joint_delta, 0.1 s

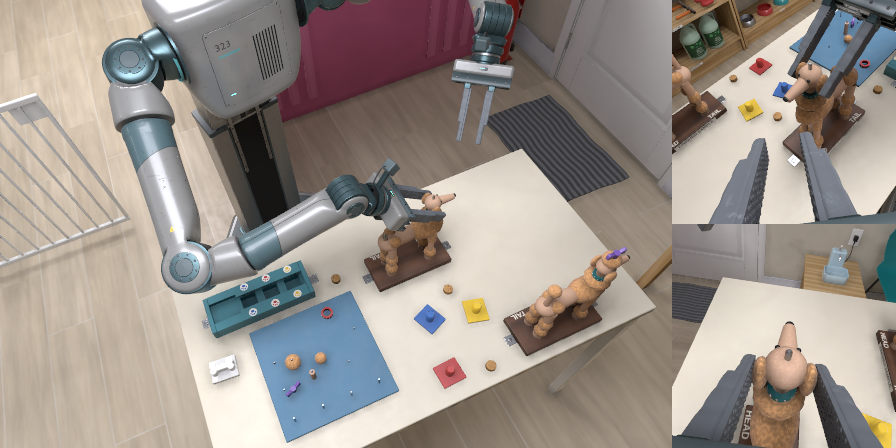R joints 62 19 -74 106 -117 50 3, 572 170 1032, 17 77 -62, 98 -22 0, 56. L joints 10 73 -4 128 -89 60 -14, 518 322 1110, 45 -57 -68, -79 -62 0, 32. Torso joints 809. Base. Camera 1036 -337 2018, -48 26 -84, 58 81 -8

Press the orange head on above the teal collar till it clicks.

R505498500501503510505516 L498502503503500499502500 B500500500
